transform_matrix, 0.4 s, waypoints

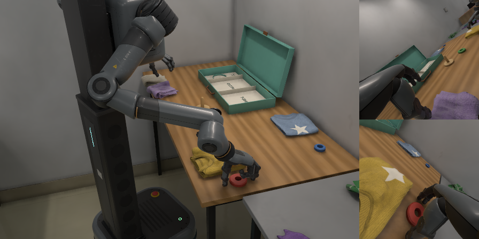R 110 -544 17, 0 -1 -100, 96 -27 1, 79, tips 17 -2 124, 28 94 125, 6 94 125, -13 40 67. L 339 236 112, 26 -34 -91, -56 71 -42, 69, tips 17 -4 123, 27 -90 124, 6 -90 125, -16 -90 121. Base. Camera -523 -1154 725, 49 72 -48, 81 -58 -5
right matrix: 0.272 0.962 0.004 0.110 0.962 -0.272 -0.006 -0.544 -0.005 0.006 -1.000 0.017; gripper: 0.079; thumb: 0.017 -0.002 0.124; index: 0.028 0.094 0.125; middle: 0.006 0.094 0.125; ring: -0.013 0.040 0.067
left matrix: -0.785 -0.564 0.256 0.339 -0.620 0.708 -0.338 0.236 0.010 -0.424 -0.905 0.112; gripper: 0.069; thumb: 0.017 -0.004 0.123; index: 0.027 -0.090 0.124; middle: 0.006 -0.090 0.125; ring: -0.016 -0.090 0.121
base: 0.000 0.000 0.000

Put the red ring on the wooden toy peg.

right matrix: 0.272 0.962 0.004 0.110 0.962 -0.272 -0.008 -0.544 -0.007 0.006 -1.000 0.017; gripper: 0.070; thumb: 0.017 -0.001 0.123; index: 0.028 0.092 0.125; middle: 0.006 0.086 0.125
left matrix: -0.785 -0.564 0.257 0.339 -0.620 0.708 -0.339 0.236 0.009 -0.425 -0.905 0.112; thumb: 0.017 -0.003 0.123; index: 0.028 -0.090 0.124; ring: -0.017 -0.090 0.121
